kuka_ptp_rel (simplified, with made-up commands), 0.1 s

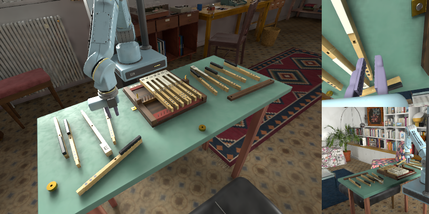R joints 19 48 -16 91 3 52 -49, 553 -278 58, -1 0 -100, 13 99 0, 18. Torso joints 520. Base. Camera 1089 -361 479, -68 37 -63, 53 85 -8

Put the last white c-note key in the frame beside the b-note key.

PTP_REL {A1 0.12, A2 0.28, A3 -0.05, A4 -0.36, A5 -0.03, A6 0.26, A7 0.02}
GRIP(17.5)
